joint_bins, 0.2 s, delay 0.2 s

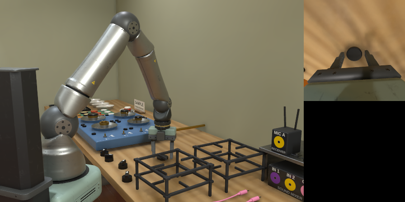R joints 38 33 14 119 -16 30 -23, 437 -194 870, 0 0 -100, 18 -98 0, 64. Torso joints 536. Base. Camera -657 -598 1307, 91 38 -17, 38 -93 -1

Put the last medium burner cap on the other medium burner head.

127 126 129 128 129 130 129 91 128 128 128 128
